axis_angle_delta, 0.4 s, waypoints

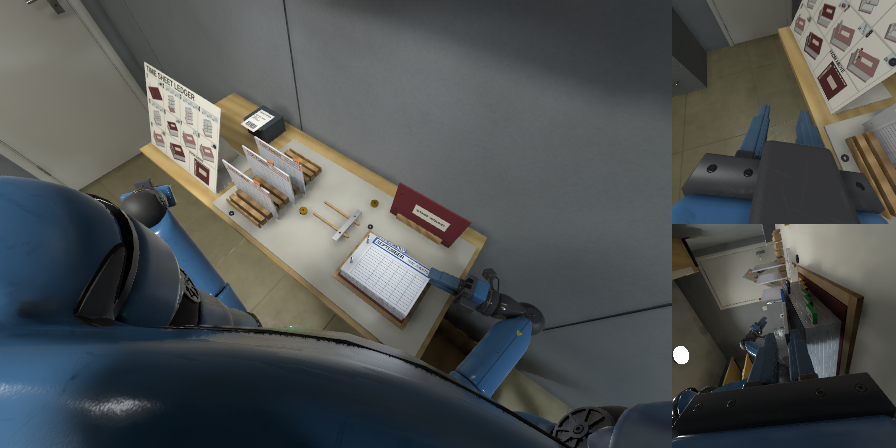R 381 -166 86, 24 97 -9, -3 -9 -100, 17. L 350 601 203, 47 67 -58, 70 -68 -21, 36. Base. Head 17 60. Camera 95 19 741, 48 14 -86, 29 -96 0

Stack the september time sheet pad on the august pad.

right position: -0.2 -2.4 4.6; rotation: 0.00 0.00 -1.00 3.8; gripper: 1.7
left position: 0.0 0.0 0.0
base: 0.0 0.0 0.0
